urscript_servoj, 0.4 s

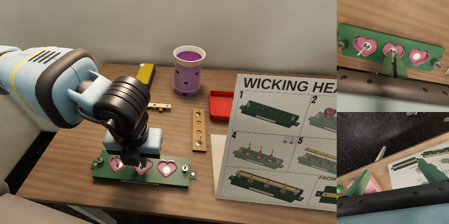R joints 57 119 5 122 130 -100 31, 302 -407 310, 0 0 -100, 0 100 0, 110. L joints 125 41 -98 132 -92 84 101, 372 140 53, 1 0 -100, 18 -98 0, 7. Torso joints 340. Base. Head 16 48. Camera 212 22 449, 64 18 -74, 27 -96 0
servoj([0.9877, 2.0789, 0.0938, 2.1365, 2.2743, -1.7499, 0.5419]) # right
rq_move(0) # right
servoj([2.1792, 0.7118, -1.7020, 2.3067, -1.6125, 1.4694, 1.7706]) # left
rq_move(240) # left
set_torso([0.340])
set_base([0.000, 0.000, 0.0000])
set_head([0.2769, 0.8375])

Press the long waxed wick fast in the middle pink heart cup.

servoj([2.1655, 0.7136, -1.7105, 2.2914, -1.6302, 1.4627, 1.7552]) # left
rq_move(236) # left
